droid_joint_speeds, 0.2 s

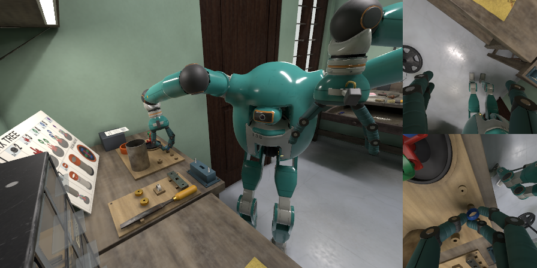R joints 127 18 116 127 84 87 -65, 310 -431 42, 7 21 -98, -65 75 12, 7, tips 0 -12 144, 12 22 147, -12 1 144. L joints 127 67 -77 100 -68 98 -27, 481 160 216, 0 0 -100, 0 -100 0, 126, tips 0 75 145, 12 -74 147, -12 -74 147. Torso joints 411. Base. Camera 939 65 415, -83 -40 -38, -41 91 -8

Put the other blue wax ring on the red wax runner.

[0.07, -0.01, -0.10, 0.01, -0.11, 0.04, 0.02, 1.00, 0.000, 0.000, 0.000, 0.000, 0.000, 0.000, 0.000, -0.006, -0.001, 0.00, 0.00, 0.00, 0.00, 0.00, 0.00, 0.00, 0.00, 0.000, 0.000, 0.000, 0.000, 0.000, 0.000, 0.000, 0.000, 0.000, 0.000, 0.000, 0.000, 0.00]
